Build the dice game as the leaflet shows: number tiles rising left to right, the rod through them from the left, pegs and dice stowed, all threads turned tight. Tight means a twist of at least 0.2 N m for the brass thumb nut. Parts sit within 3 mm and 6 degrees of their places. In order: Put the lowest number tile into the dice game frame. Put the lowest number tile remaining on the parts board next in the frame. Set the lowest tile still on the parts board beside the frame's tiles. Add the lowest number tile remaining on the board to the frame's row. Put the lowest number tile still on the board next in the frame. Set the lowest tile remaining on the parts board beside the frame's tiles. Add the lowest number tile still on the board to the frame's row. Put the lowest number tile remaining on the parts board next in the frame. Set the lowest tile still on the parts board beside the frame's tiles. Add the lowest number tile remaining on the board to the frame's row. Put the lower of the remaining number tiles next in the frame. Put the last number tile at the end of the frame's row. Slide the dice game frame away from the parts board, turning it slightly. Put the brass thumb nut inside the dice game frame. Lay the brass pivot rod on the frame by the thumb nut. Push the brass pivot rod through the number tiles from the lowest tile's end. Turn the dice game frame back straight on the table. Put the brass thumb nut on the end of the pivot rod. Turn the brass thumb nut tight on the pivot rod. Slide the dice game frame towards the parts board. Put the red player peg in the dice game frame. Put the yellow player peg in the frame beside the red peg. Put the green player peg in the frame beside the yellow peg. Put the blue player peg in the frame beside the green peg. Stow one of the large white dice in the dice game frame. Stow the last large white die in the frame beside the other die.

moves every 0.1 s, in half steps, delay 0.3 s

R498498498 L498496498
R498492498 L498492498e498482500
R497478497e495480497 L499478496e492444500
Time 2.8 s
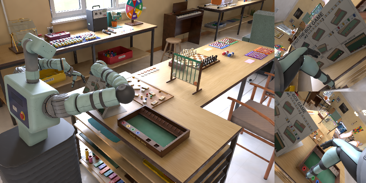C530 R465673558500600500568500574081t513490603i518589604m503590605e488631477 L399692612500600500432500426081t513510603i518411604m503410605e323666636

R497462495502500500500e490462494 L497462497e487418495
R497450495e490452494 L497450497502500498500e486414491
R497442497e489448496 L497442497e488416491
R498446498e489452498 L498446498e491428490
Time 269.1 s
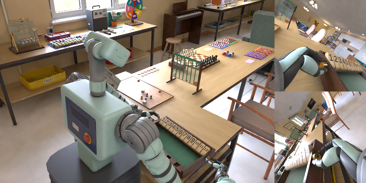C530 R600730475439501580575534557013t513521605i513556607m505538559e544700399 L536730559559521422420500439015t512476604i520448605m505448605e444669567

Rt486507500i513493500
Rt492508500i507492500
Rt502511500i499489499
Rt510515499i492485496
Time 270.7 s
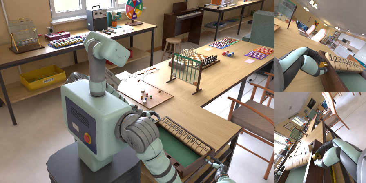C530 R600730475439501580575534557010t509523605i518554606m505538559e544700399 L536730559559521422420500439015t513476604i520448605m505448605e444669567

Rt500496499
Rt495498500i505502500
Rt489502500i511498500
Rt486506500i514494500
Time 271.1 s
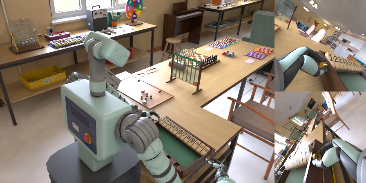C530 R600730475439501580575534557014t514521604i513556606m505538559e544700399 L536730559559521422420500439015t513476604i520448605m505448605e444669567

Rt489508500i509493500
Rt497509500i502491499
Rt507513499i494487497
Rt513516498i491483495
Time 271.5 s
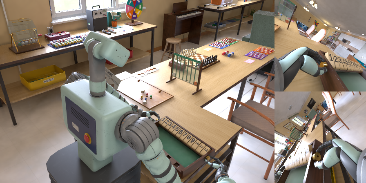C530 R600730474439501580575534557014t504521604i524556606m505538559e544700399 L536730559559521422420500439015t513476604i520448605m505448605e444669567

Rt514510499i492486496
Rt514510498i493487495
Ri493486494
Rt513512496i493486493
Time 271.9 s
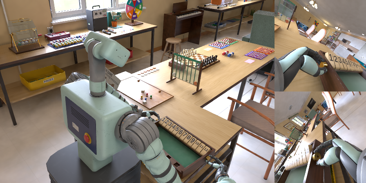C530 R600730475439501580575534557003t501528604i525549606m505538559e544700399 L536730559559521422420500439015t512476604i520448605m505448605e444669567

Rt513513495
Rt513515495i493485493
Rt513516494
Ri495483493
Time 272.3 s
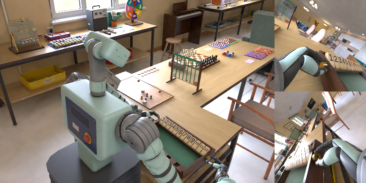C530 R600730475439501580575534557005t504526605i523550606m505538559e544700399 L536730559559521422420500439015t513476604i520448605m505448605e444669567

hold
Rt504499500i496500500
Rt502497500i499503500
Rt501496500i500504500
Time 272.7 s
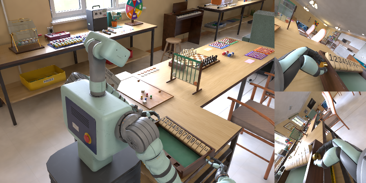C530 R600730475439501580575534557010t510523605i516554606m505538559e544700399 L536730559559521422420500439015t513476604i520448605m505448605e444669567

Rt497497499i503502499
Rt491500500i509500500
Rt486504500i513496500
Rt486507500i512493500
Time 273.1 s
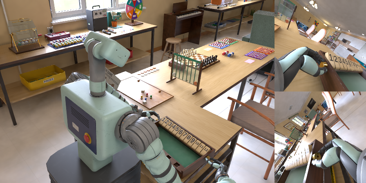C530 R600730474439501580575534557015t514520605i512557606m505538559e544700399 L536730559559521422420500439015t513476604i520448605m505448605e444669567

Rt494508499i506492499
Rt504512499i498488498
Rt512515498i492484495
Rt512515497i490483494
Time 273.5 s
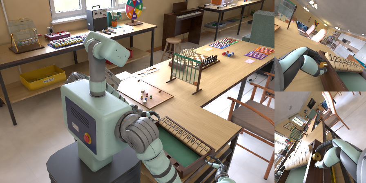C530 R600730474439501580575534557012t501522605i525555606m505538559e544700399 L536730559559521422420500439015t513476604i520448605m505448605e444669567

Rt514510499i491487495
Rt514510498
Rt514511497i493486494
Rt514513495i494485493
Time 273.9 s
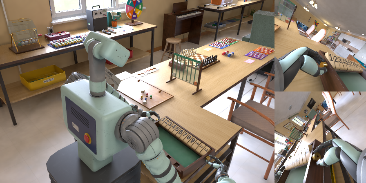C530 R600730475439501580575534557002t501528604i526549606m505538559e544700399 L536730559559521422420500439015t512476604i520448605m505448605e444669567

Rt513515495i494484493
Rt512516494
Rt511517494
Ri498482493
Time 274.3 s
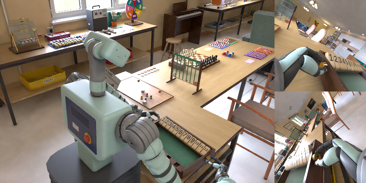C530 R600730475439501580575534557008t505525605i521552607m505538559e544700399 L536730559559521422420500439015t513476604i520448605m505448605e444669567

hold
Rt503498499i497502499
Rt501495500i498504500
Rt499496500i501504500
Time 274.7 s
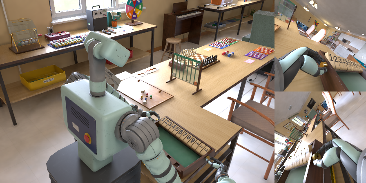C530 R600730475439501580575534557011t511523605i516554606m505538559e544700399 L536730559559521422420500439015t513476604i520448605m505448605e444669567

Rt493498500i506501500
Rt488502500i512497500
Rt485506500i513494500
Rt490508500i508493500
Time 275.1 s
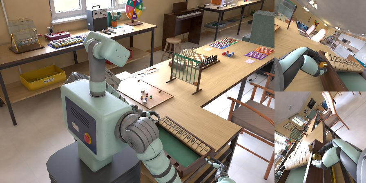C530 R600730475439501580575534557016t514519604i513558606m505538559e544700399 L536730559559521422420500439015t513476604i520448605m505448605e444669567

Rt500511499i501490498
Rt509515498i493486496
Rt513516497i490483494
Rt514510499i492486495
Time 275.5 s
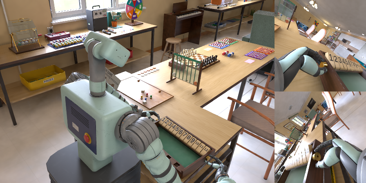C530 R600730474439501580575534557010t499523605i527553606m505538559e544700399 L536730559559521422420500439015t513476604i520448605m505448605e444669567

Rt514510498i494487495
Rt514511497
Rt513512496i493485493
Rt513514495
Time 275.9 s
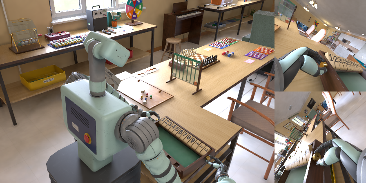C530 R600730475439501580575534557004t501528605i523550606m505538559e544700399 L536730559559521422420500439015t512476604i520448605m505448605e444669566

Rt513515495i494484493
Rt513516494
Rt511518494i496482493
hold
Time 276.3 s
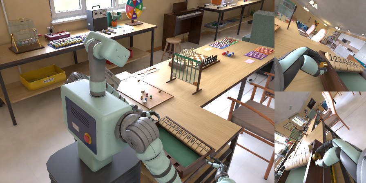C530 R600730475439501580575534557008t505525605i520552606m505538559e544700399 L536730559559521422420500439015t513476604i520448605m505448605e444669567

Rt503499500i497501500
Rt501496499i500504500
Rt500496499
Rt496497499i505502499
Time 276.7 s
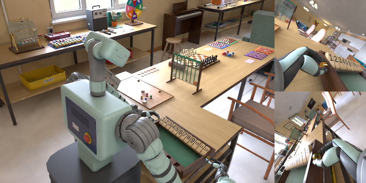C530 R600730475439501580575534557011t513523605i512554606m505538559e544700399 L536730559559521422420500439015t513476604i520448605m505448605e444669567

Rt490501500i510499500
Rt486505500i514495500
Rt487507500i511493500
Rt495509500i504492499
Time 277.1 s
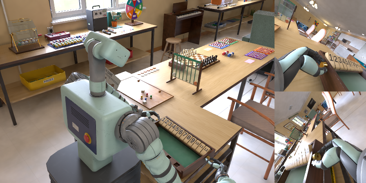C530 R600730474439501580575534557016t513519604i514558606m505538559e544700399 L536730559559521422420500439015t513476604i520448605m505448605e444669567

Rt506513499i496488497
Rt512516498i491484495
Rt515510499
hold
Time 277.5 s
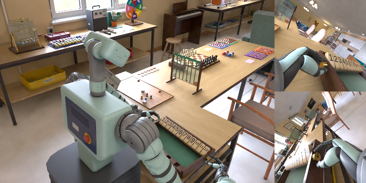C530 R600730474439501580575534557007t498525604i528551606m505538559e544700399 L536730559559521422420500439015t513476604i520448605m505448605e444669567

Rt513510498
Rt513512497i492486494
Rt513513495i491485493
Rt514514495
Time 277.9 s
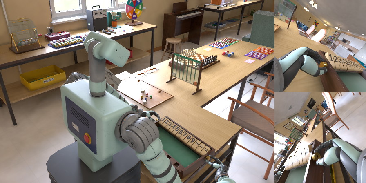C530 R600730474439501580575534557004t503527605i526550606m505538559e544700399 L536730559559521422420500439015t513476604i520448605m505448605e444669567

Rt513516494
Ri497482493
Rt510519493
Rt504518494i499482493
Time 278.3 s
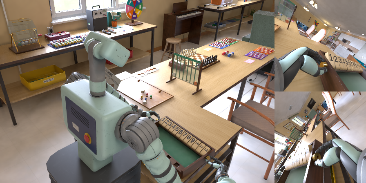C530 R600730475439501580575534557009t507524605i519553606m505538559e544700399 L536730559559521422420500439015t513476604i520448605m505448605e444669567

Rt503511496i500489496
Rt501500499i499500499
Rt502495500i499504500
hold
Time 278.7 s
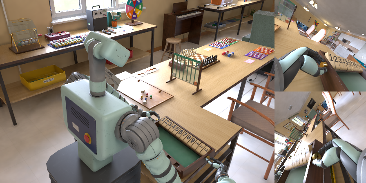C530 R600730475439501580575534557011t513523605i514554606m505538559e544700399 L536730559559521422420500439015t513476604i520448605m505448605e444669567

Rt500497500i500502500
Ri501501500
hold
Ri499500500
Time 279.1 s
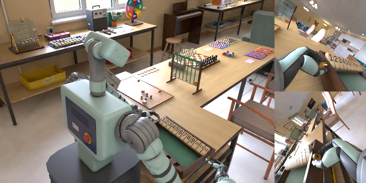C530 R600730475439501580575534557016t514519604i512558606m505538559e544700399 L536730559559521422420500439015t513476604i520448605m505448605e444669567

Rt499501500i499501499m500500502
hold
Ri500497499m500499503
Rt500504500i500495500
Rt500504500i500496500
Rt500504500i500501500
Rt500499500i500499500
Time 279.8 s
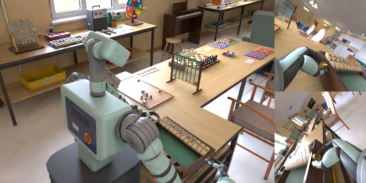C530 R600730474439501580575534557016t512519604i512557605m506537562e544700399 L536730559559521422420500439015t513476604i520448605m505448605e444669567

Rt500506499i501492498m500500499
Rt501512497i502486496m500500497
Rt502515496i503484495
Rm500500497
Rt501515496i502484495m500500497
hold
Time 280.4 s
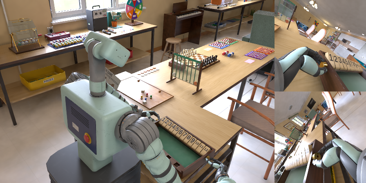C530 R600730475439501580575534557011t513522604i513555605m506537561e544700399 L536730559559521422420500439015t512476604i520448605m505448605e444669567

Rm500500497
hold
hold
Rm500500498
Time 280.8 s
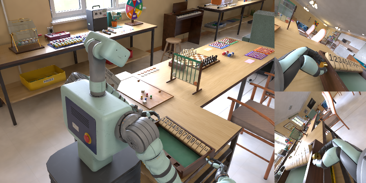C530 R600730475439501580575534557010t513523604i513554605m506537557e544700399 L536730559559521422420500439015t512476604i520448605m505448605e444669567

hold
hold
Rm500501499
Lt502487496m500505498
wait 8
R496494501t501513496i502487496m500500501
Rt500499500i500501500m500500502
Rt499495500i500505500
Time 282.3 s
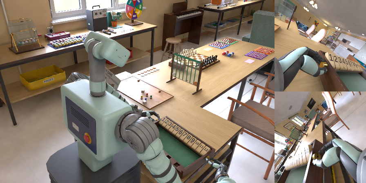C530 R600730475439501580575534557011t513523604i513554605m506538553e544700399 L536730559559521422420500439015t513476604i520448605m505448605e444669567

Rt495496500i504503500m500500502
Rt490499500i510500500m500500502
Rt487504500i513495500
R500498498t489506500i511494500m500500502
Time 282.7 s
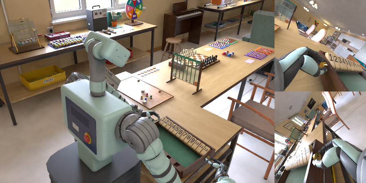C530 R600730475439501580575534557015t512520604i513558605m506538555e544700399 L536730559559521422420500439015t513476604i520448605m505448605e444669567

Rt497509500i504492499
Rt507513499i496487497
Rt512517497i491484494
Rt514511498i492487495
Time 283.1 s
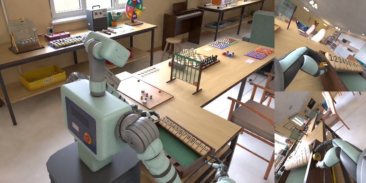C530 R600730475439501580575534557010t499523604i527553605m506538557e544700399 L536730559559521422420500439015t513476604i520448605m505448605e444669567

Rm500500501
Rt513511498
Rt513513496i494486494
hold
